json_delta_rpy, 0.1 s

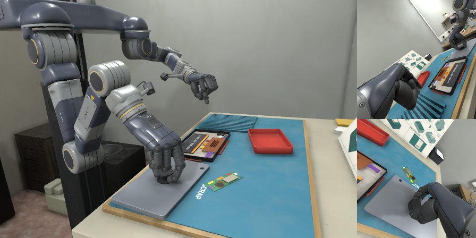R 447 -289 876, 0 0 -100, 100 -9 0, 23, tips 15 27 125, 24 65 125, 6 65 125, -10 40 66, -22 39 59. L 419 106 950, 47 -40 -79, -60 51 -61, 0, tips 21 -44 80, 17 -48 124, 6 -44 75, -10 -40 66, -22 -39 60. Base. Camera 683 -716 1140, -40 87 -28, 91 40 -5

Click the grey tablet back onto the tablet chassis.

{"right": {"grip": 0.06, "thumb": {"thumb_x": 0.1, "thumb_y": 1.0, "thumb_z": -0.2}, "index": {"index_x": 0.0, "index_y": -1.2, "index_z": -0.1}, "middle": {"middle_x": 0.0, "middle_y": -1.3, "middle_z": -0.6}}}
